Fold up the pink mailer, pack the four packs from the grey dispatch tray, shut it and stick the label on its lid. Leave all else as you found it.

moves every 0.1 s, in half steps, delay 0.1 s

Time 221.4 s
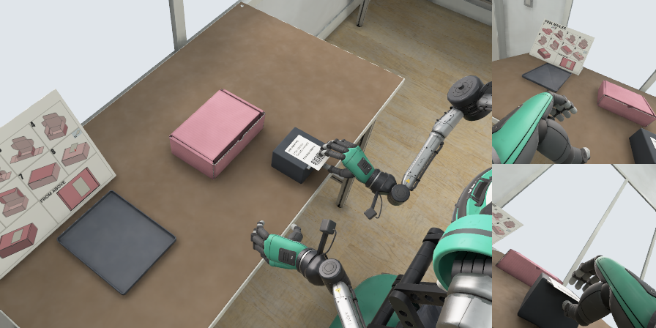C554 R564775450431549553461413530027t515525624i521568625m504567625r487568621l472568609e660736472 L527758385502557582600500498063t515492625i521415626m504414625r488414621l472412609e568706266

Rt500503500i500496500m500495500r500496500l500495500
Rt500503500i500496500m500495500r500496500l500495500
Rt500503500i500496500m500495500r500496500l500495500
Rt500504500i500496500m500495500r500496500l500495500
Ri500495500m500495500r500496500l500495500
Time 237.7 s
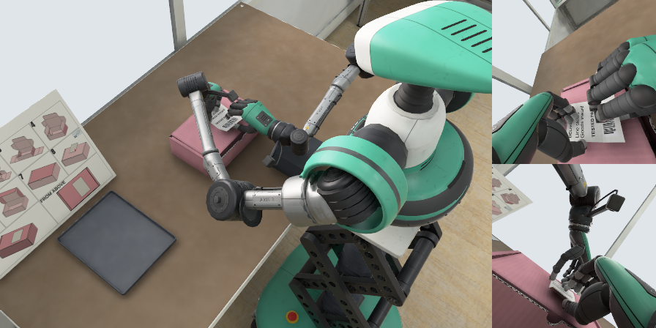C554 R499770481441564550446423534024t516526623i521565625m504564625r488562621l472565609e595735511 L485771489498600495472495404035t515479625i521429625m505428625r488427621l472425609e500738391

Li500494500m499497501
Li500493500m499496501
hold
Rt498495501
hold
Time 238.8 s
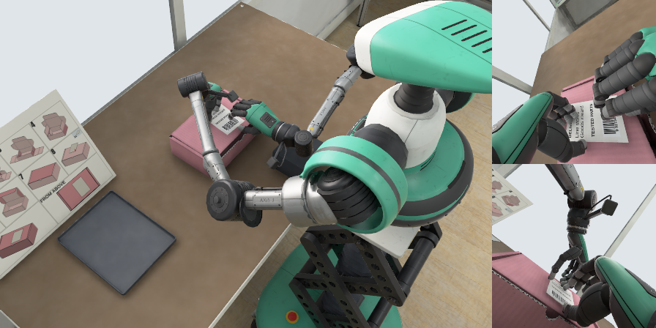C554 R505769479441565548444424534030t513521625i521566625m504566625r487566621l472568609e597735512 L485771489498600495472495404037t515479625i521427625m504427625r488427621l472425609e500738391

R553472542495478493500t501504500 L500512498
R552468568493470489500t502507499 Li500497501
R552464584492466487500e640396560 L507514493i500497500m500497501
R552464586492464487500e654390538 L520514484m500498501
R552464584490464487500 L533514474m501498501
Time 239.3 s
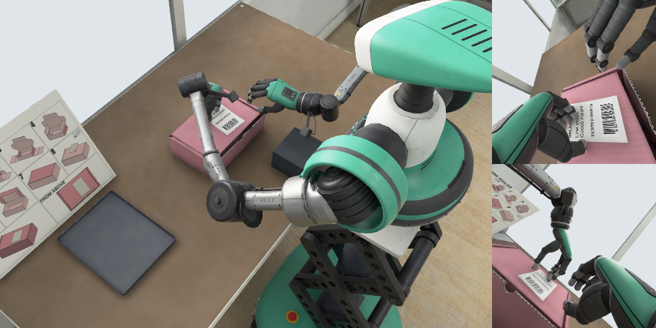C554 R519761495438573528430432522024t515527624i521566625m504566625r487566621l472568609e628713527 L486771488498600495472495404039t515479625i521425626m503426626r488427621l472425609e500739389

R554464584490464487500 L537514471i501499500m501499501
R554462584490464487500 L537512470m501499501
R552464586492464485500 L537512470i501502500
R540470570493472489500 L535512472
R518484536496486496500 L533512474i500502499m501500500
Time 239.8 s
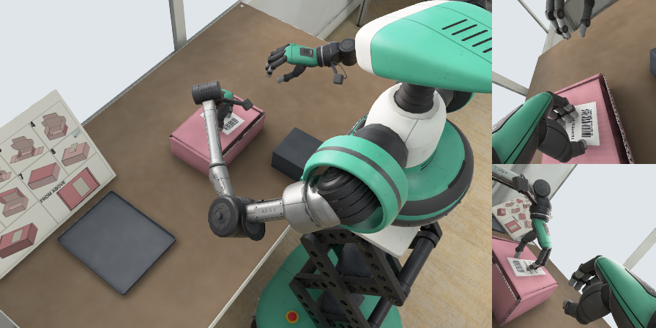C554 R533752514443582503418443504023t515527624i521566625m504566625r487566621l472568609e659698519 L495771481498600495472495404038t515479625i522425626m504426626r488427621l472425609e501743381

R503496512 L533510472i500502499
L535510470
L525496475i500501500
L510472481m500499501
L485454474502496500500
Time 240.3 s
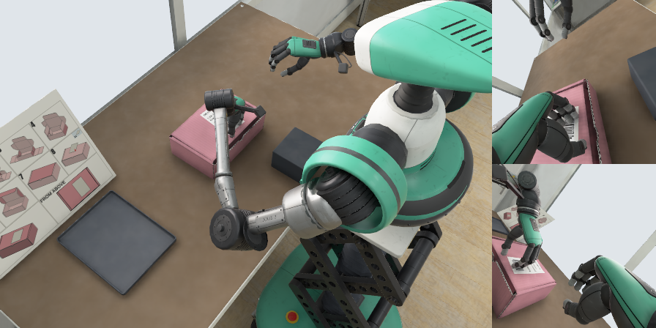C554 R534751515443582502418443503023t515527624i521566625m504566625r487566621l472568609e660697518 L502770475498600494472494404037t515479625i521427625m505426626r488427621l472425609e502745376

L460452452508490499500m499501500
L446460432510488497500
L443464422512488497500m500501499e499496424
L443464422512488497500
L443466424512486499500
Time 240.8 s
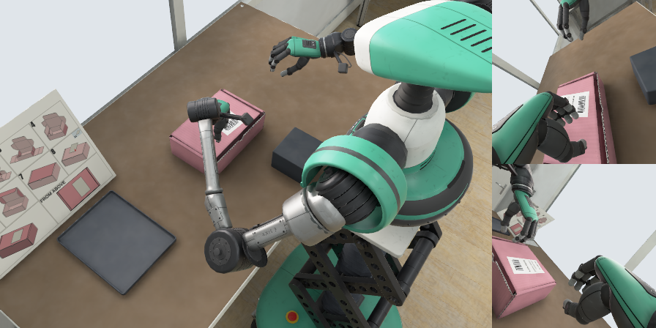C554 R534751515443582502418443503023t515527624i521566625m504566625r487566621l472568609e660697518 L488759458500600504482504402037t515479625i521428625m504427625r488427621l472425609e500743358

L441466426512486499500
R500500500 L441466426512488499500
L441466424512488497500
L441466424510486497500
L455474443508490499500
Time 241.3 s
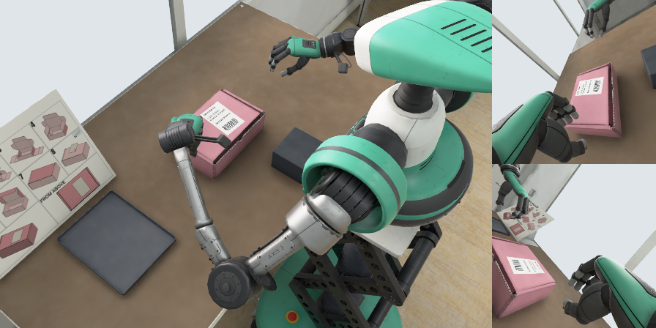C554 R534751515443582502418443503023t515527624i521566625m504566625r487566621l472568609e660697518 L472749439501599516495516401037t515479625i521428625m504427625r488427621l472425609e503738338

L479488472504496500500
L495498495
hold
hold
hold
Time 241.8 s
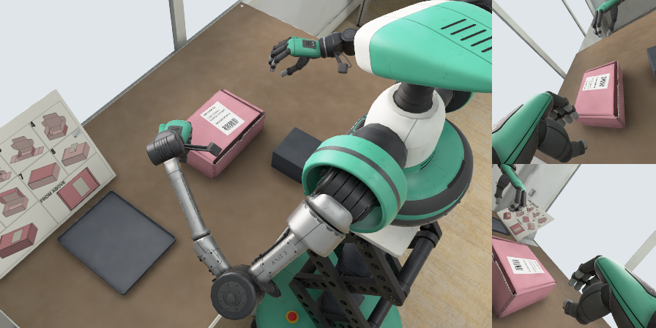C554 R534751516443582502418443503023t515527624i521566625m504566625r487566621l472568609e660697518 L470748435501598517497517402037t515479625i521428625m504427625r488427621l472425609e504736336

hold
R500498498 L502500498
hold
hold
hold
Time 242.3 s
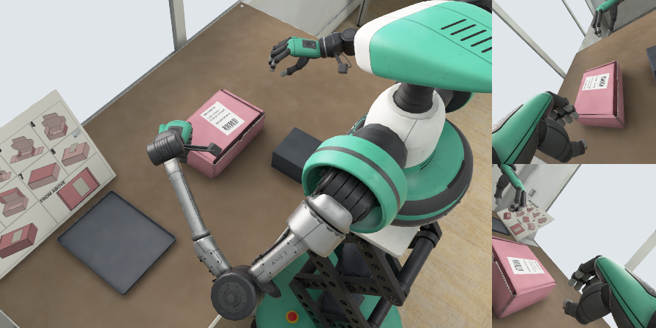C554 R534751515443582502418443503023t515527624i521566625m504566625r487566621l472568609e660697519 L470748435501598517497517402037t515479625i521428625m504427625r488427621l472425609e504736336

hold
hold
hold
hold
hold
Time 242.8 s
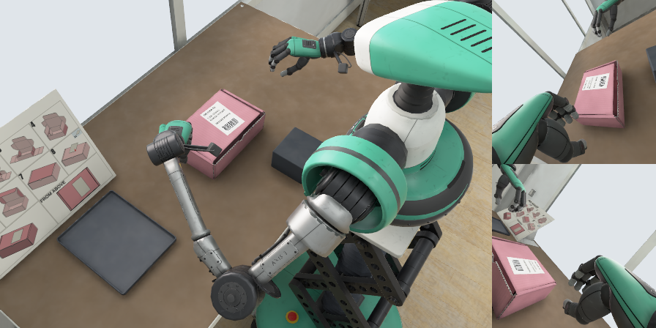C554 R534751515443582502418443503023t515527624i521566625m504566625r487566621l472568609e660697519 L470748435501598517497517402037t515479625i521428625m504427625r488427621l472425609e504736336

hold
hold
hold
hold
hold
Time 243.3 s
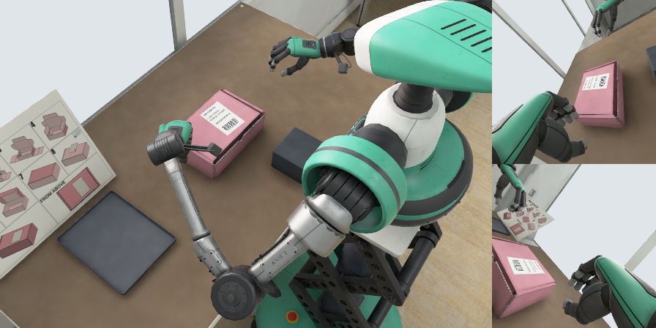C554 R534751515443582502418443503023t515527624i521566625m504566625r487566621l472568609e660697519 L470748435501598517497517402037t515479625i521428625m504427625r488427621l472425609e504736336

done
